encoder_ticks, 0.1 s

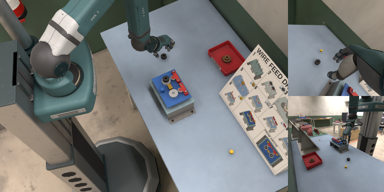R joints -34 62 122 -42 9, 424 272 987, -2 10 -99, 89 45 2, 44, tips 14 17 125, 24 76 125, 6 76 125. Torso joints 937. Base. Camera 315 -617 2138, -1 51 -86, 98 -18 -12
1659,2755,3431,1566,2152,44,14,17,125,24,76,125,6,76,125,937,0,0,2048

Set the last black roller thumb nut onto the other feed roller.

1622,2809,3352,1592,2104,44,15,17,125,23,77,125,6,77,125,937,0,0,2048
